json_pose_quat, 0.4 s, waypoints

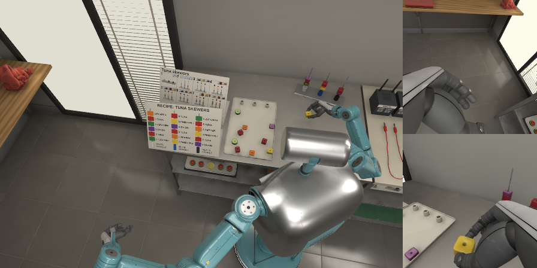R 398 -398 152, 28 58 -76, 90 -44 0, 13, tips 15 28 124, 16 67 125, 7 45 63. L 218 684 340, 37 -64 -67, -52 -74 42, 36, tips 15 -21 125, 21 -72 126, 4 -72 125. Base. Camera -176 470 1433, 49 -19 -85, -45 -89 -6
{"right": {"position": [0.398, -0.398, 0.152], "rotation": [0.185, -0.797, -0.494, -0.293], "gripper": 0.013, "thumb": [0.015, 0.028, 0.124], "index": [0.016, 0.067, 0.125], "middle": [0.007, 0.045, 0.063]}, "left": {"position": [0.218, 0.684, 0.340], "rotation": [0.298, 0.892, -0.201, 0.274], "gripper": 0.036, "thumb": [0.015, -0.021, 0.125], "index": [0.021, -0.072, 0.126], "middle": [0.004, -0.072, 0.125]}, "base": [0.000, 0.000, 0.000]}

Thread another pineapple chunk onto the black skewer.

{"right": {"position": [0.407, -0.499, 0.183], "rotation": [0.164, -0.831, -0.436, -0.304], "gripper": 0.000, "thumb": [0.016, 0.038, 0.121], "index": [0.017, 0.056, 0.122]}, "left": {"thumb": [0.015, -0.022, 0.125], "index": [0.021, -0.073, 0.126], "middle": [0.005, -0.073, 0.125]}}
